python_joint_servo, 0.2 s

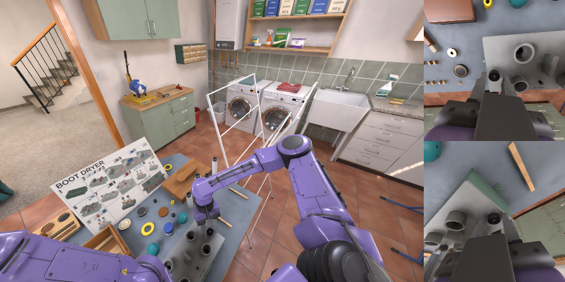R joints 100 45 54 113 -52 -80 87, 360 -173 90, -34 4 -94, -11 -99 0, 36. L joints 125 3 44 134 -76 -43 134, 265 48 108, 0 0 -100, 16 -99 0, 35. Torso joints 818. Base. Camera 125 -44 749, 69 -41 -59, -50 -86 0
right.servo_j([1.742, 0.793, 0.939, 1.977, -0.909, -1.399, 1.524])
right.gripper.move(0.036)
left.servo_j([2.187, 0.059, 0.775, 2.334, -1.322, -0.746, 2.333])
left.gripper.move(0.035)
torso.move(0.818)
base.move(0.000, 0.000, 0.000)

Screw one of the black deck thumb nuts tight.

right.servo_j([1.795, 0.838, 0.892, 2.137, -1.213, -1.282, 1.682])
left.servo_j([2.187, 0.058, 0.774, 2.335, -1.325, -0.745, 2.335])
